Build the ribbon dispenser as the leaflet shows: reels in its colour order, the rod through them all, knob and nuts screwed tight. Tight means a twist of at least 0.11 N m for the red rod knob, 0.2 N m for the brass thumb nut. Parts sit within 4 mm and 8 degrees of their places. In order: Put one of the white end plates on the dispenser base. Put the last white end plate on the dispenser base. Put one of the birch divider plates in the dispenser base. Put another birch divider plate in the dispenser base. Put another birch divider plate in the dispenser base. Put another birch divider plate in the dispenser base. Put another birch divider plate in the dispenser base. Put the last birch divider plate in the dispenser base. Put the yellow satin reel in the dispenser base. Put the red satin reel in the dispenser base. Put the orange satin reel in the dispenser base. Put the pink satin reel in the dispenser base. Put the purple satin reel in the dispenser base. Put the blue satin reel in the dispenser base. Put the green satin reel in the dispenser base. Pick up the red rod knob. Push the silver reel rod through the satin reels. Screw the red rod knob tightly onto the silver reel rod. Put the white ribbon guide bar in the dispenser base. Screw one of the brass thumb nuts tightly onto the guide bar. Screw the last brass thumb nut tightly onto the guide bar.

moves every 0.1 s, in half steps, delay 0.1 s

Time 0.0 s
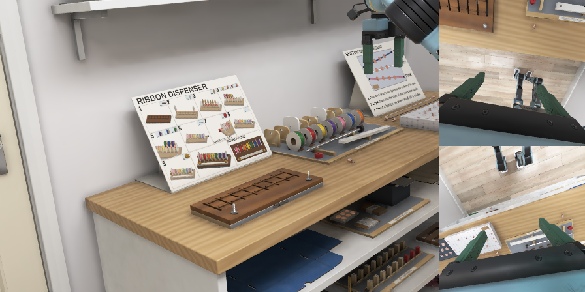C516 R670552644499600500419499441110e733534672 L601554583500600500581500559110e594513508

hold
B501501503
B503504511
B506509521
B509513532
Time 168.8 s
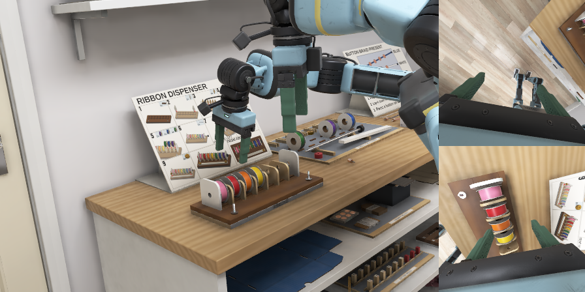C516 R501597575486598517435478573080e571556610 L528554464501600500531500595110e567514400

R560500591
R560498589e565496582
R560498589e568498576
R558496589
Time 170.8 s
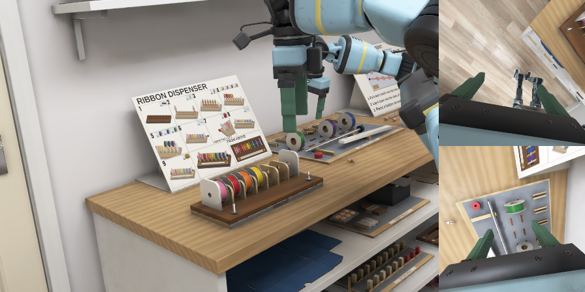C516 R566597672486598516434479572080e647566652 L528554464501600500531500595110e567514400

R556516589
R556518589
R553520584
R548520573
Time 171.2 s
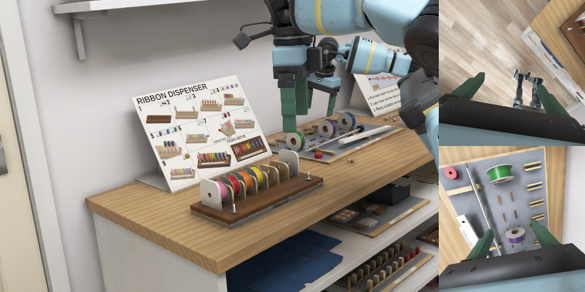C516 R578601691486598515433479571080e654567652 L528554464501600500531500595110e567514400

R538518558
R527512542502500502500
R517506525
R507502511
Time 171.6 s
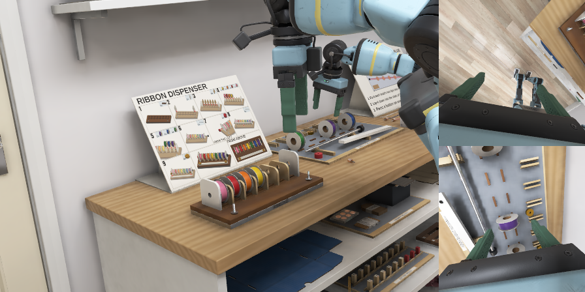C516 R585604700485598515433479571080e657568651 L528554464501600500531500595110e567514400

hold
R500500500
hold
hold
R500510498
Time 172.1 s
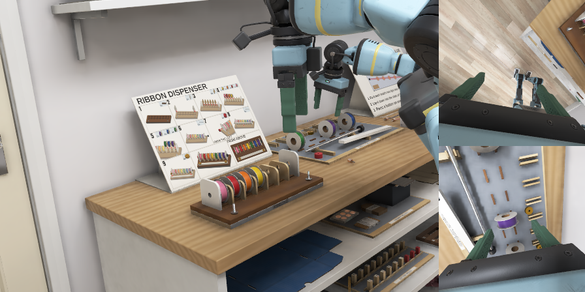C516 R585604701485598516433478571080e657568651 L528554464501600500531500595110e567514400

R503522496
R505538495498502500500
R505550495
R500556500
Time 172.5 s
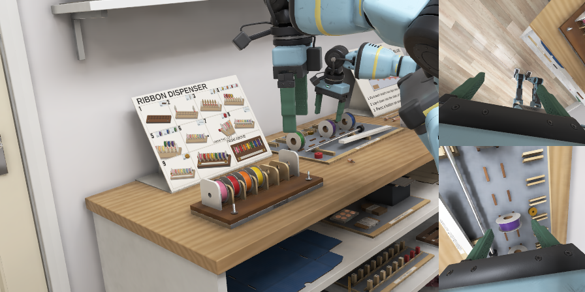C516 R586610700485598515434479572080e658569651 L528554464501600500531500595110e567514400

R497554504
R495540505
R495526503
R498512502
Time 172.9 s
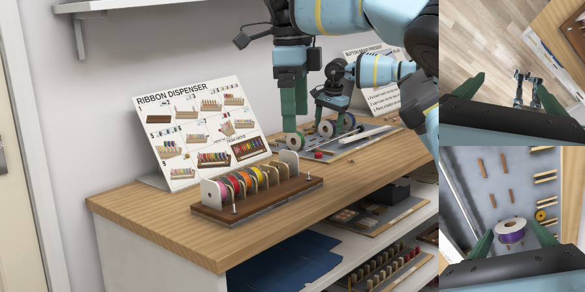C516 R585620701485598515434479572080e659570651 L528554464501600500531500595110e567514400

R500504500
R500500500
R500500500500500500470
hold
hold
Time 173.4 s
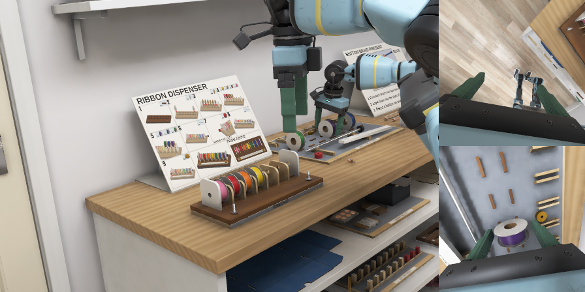C516 R585621701485598515434479572065e658570651 L528554464501600500531500595110e567514400

hold
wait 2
R500494500
R500484500
R500466500
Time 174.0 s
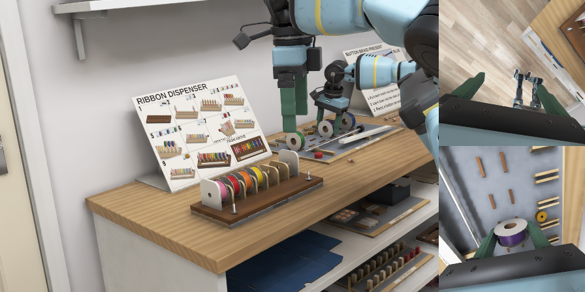C516 R585620701485598515434479572062e658570651 L528554464501600500531500595110e567514400

R500444500
R500430500
R500426500
R500436500
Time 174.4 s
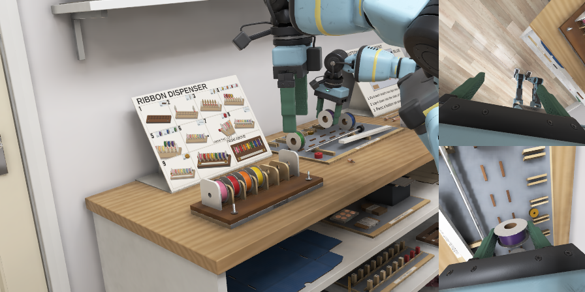C516 R585610701485598515434479572062e657569651 L528554464501600500531500595110e567514400

R500456500e488488500
R500478502e492490501
R498492500e496496499
Re498500500
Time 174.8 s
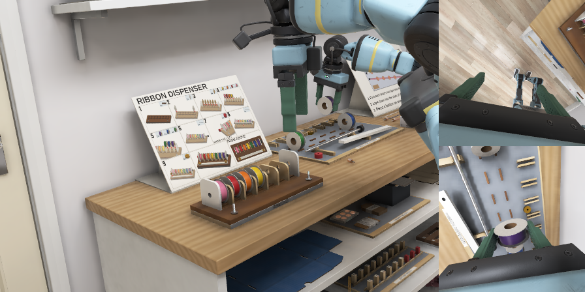C516 R585600701485598515434479572062e655567651 L528554464501600500531500595110e567513400

R500500500
hold
R499500496
R494500485
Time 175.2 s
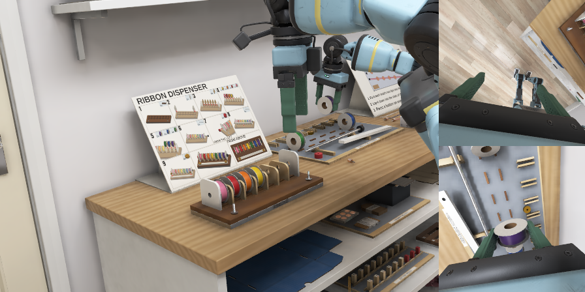C516 R585600701485598515434479572062e655567651 L528554464501600500531500595110e567513400

R486498470
R477496450
R465496429500500498500
R458496411
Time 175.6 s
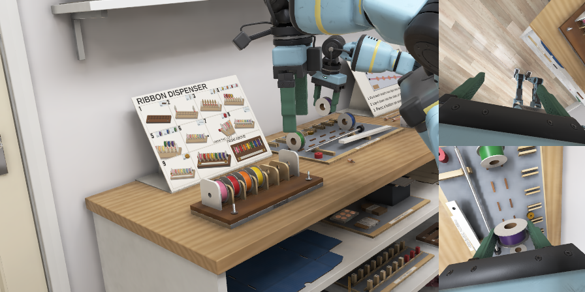C516 R581599693485598515434479572062e656567651 L528554464501600500531500595110e567513400

R455496403
R455496401
R455496401
R451496400
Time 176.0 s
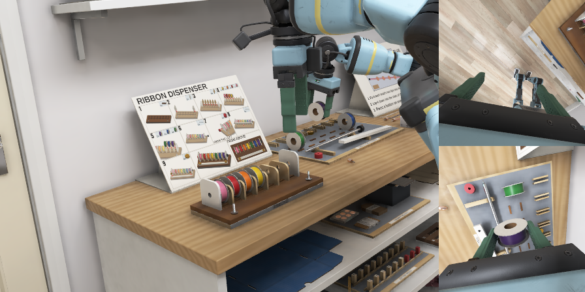C516 R570598669486598516434479572062e651567652 L528554464501600500531500595110e567513400

R451496400498502500500e453494504
R453496401e449492503
R453494401500500500500e443490500
R455496401e432494495
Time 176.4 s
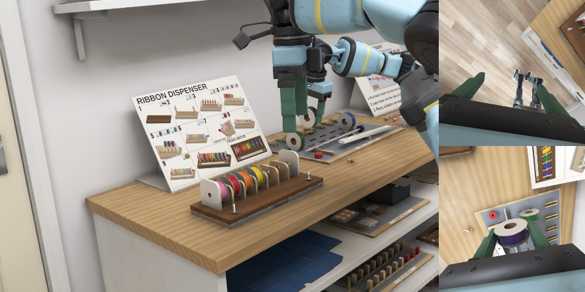C516 R559597647486598515434479572062e640566652 L528554464501600500531500595110e567513400

R453494401e430494494
R453496401
R453496401
R453494401500502500500
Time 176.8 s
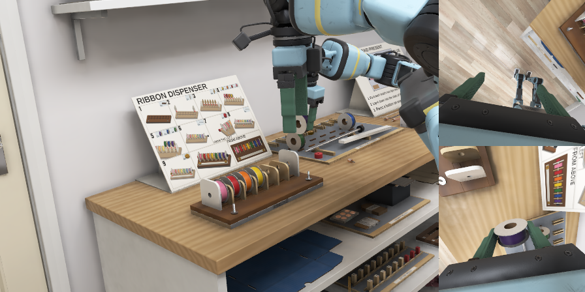C516 R549596626486598515434479572062e623564650 L528554464501600500531500595110e567513400

R453496401
R453496401e416484466
R456496409e424470463
R462496424e438472465
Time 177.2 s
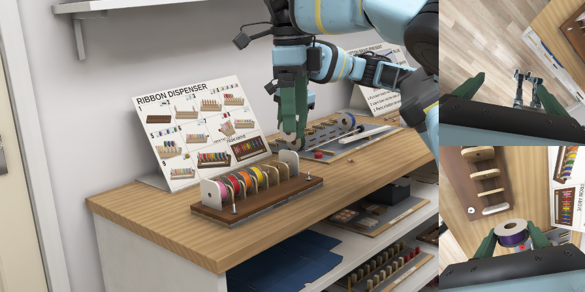C516 R539595605486598516435479573062e605561643 L528554464501600500531500595110e567513400

R472498442e451486471
R481498461e469492478
R491500481
R497498494
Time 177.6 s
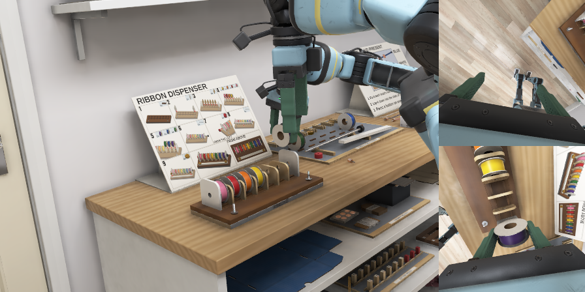C516 R534595595486598515435479573062e597558638 L528554464501600500531500595110e567513400

hold
hold
R500500500
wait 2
R500508502
R498520502502502498500
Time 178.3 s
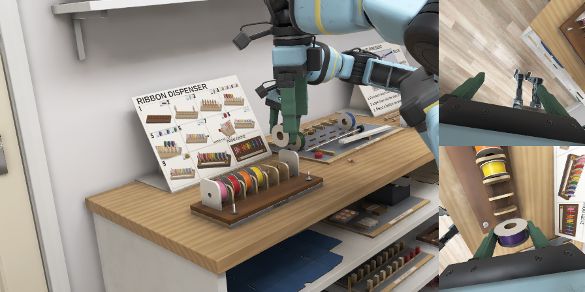C516 R534595595486598515435479573062e597559638 L528554464501600500531500595110e567513400

R497538504
R498552502
R500562502
R500566502
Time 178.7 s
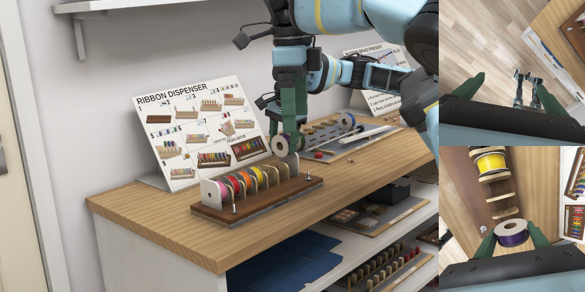C516 R534604596487598516435479573062e597562638 L528554464501600500531500595110e567513400

R500558500
R500544500
R500530500
R500520500
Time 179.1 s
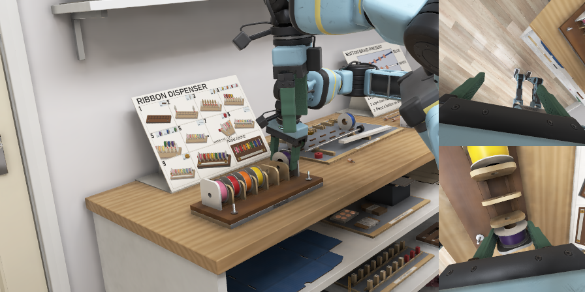C516 R534616596487598516435479573062e598568639 L528554464501600500531500595110e567513400

R500510500
hold
hold
R500500500500500498514
hold
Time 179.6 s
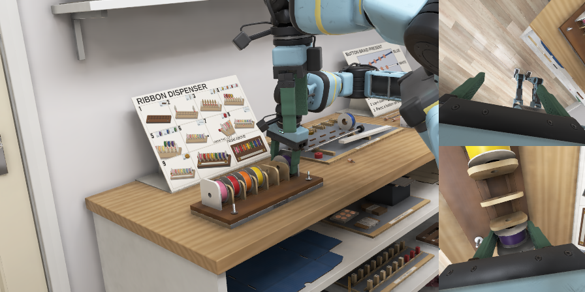C516 R534617596487598516435479573062e598569639 L528554464501600500531500595110e567513400

hold
hold
hold
hold
R500490500
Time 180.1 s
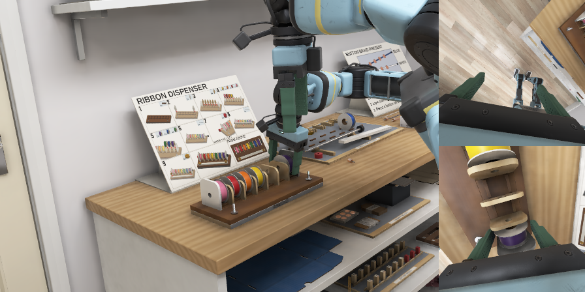C516 R534617596487598517435479573076e598569639 L528554464501600500531500595110e567513400

R500476500
R500454500
R502436502
R510426516e510462503
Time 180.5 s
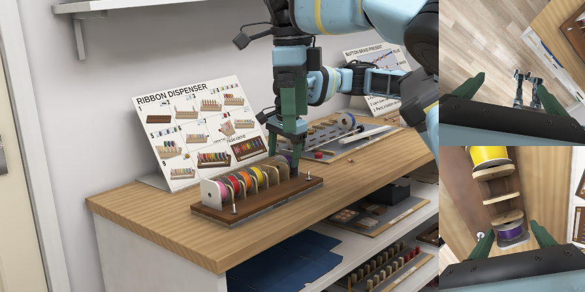C516 R534608596487598517435479573076e597565639 L528554464501600500531500595110e567513400

R519426535500500500504e530464516
R536454561e558482532
R549488583
R554504594
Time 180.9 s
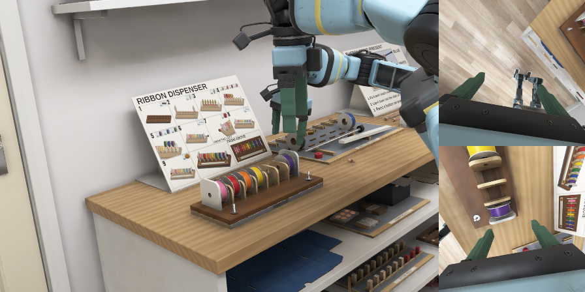C516 R540598606487598517435479573080e604560642 L528554464501600500531500595110e567513400

R554506594500500500500
R554506594
R554506592500498500500
R554506592
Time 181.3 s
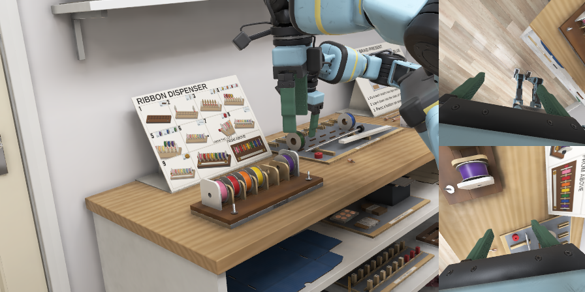C516 R551599626487598517435479573080e624563650 L528554464501600500531500595110e567513400

R554504594
R556504594500500500500
R554504594
R552504594
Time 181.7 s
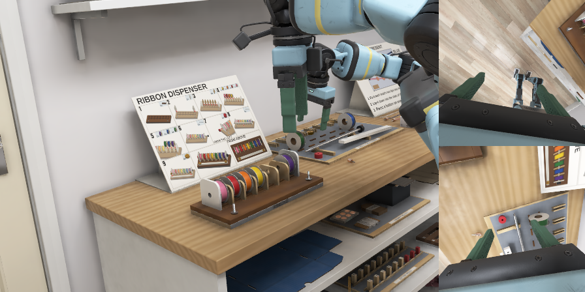C516 R565600649486598516434479573080e646566652 L528554464501600500531500595110e567513400

R554506594500500500500
R556506594
R554504594500498502500
R554504594
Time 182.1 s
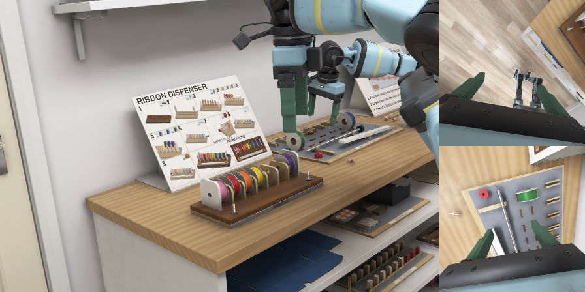C516 R577602670486598516434479572080e659567651 L528554464501600500531500595110e567513400

R553506596
R554506594
R554504594
R554504594
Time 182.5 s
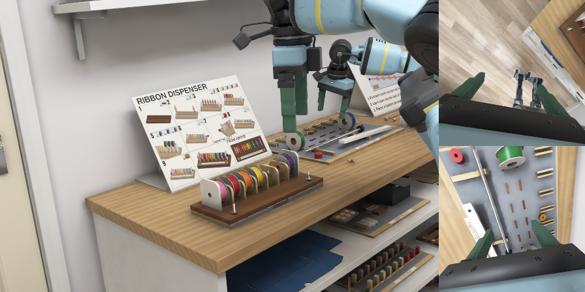C516 R587603688486598515434479572080e664567650 L528554464501600500531500595110e567513400

R554506594
R554504594
R552504592500498500500
R543504581
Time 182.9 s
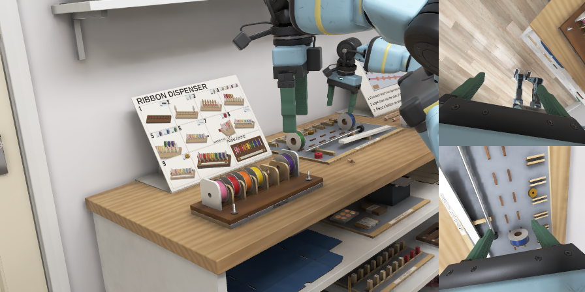C516 R601604711486598515433480572080e663567650 L528554464501600500531500595110e567513400

R535504565502500500500
R524502546
R515500526
R505500511
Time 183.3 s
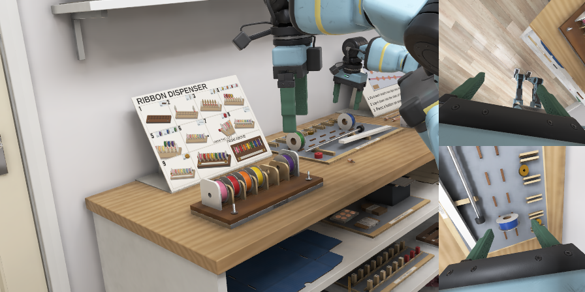C516 R607604721485598515433479572080e658567651 L528554464501600500531500595110e567513400

R501500504
hold
hold
hold
R500508498
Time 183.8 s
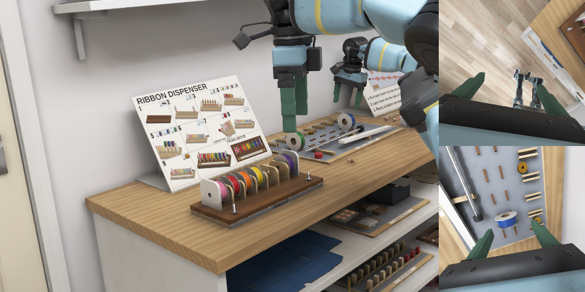C516 R607604721486598515433479571080e658567651 L528554464501600500531500595110e567513400

R503520496
R505538495
R505552495
R502556500
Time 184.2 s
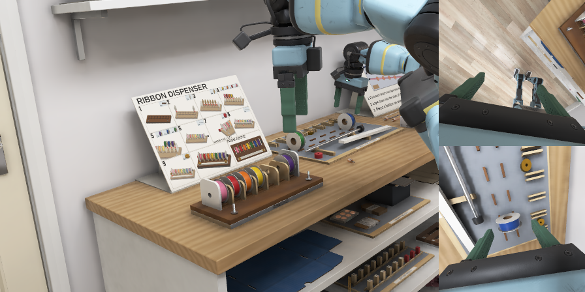C516 R608612721486598515433479572080e661568650 L528554464501600500531500595110e567513400

R497554504
R495540505
R495526503
R498512502
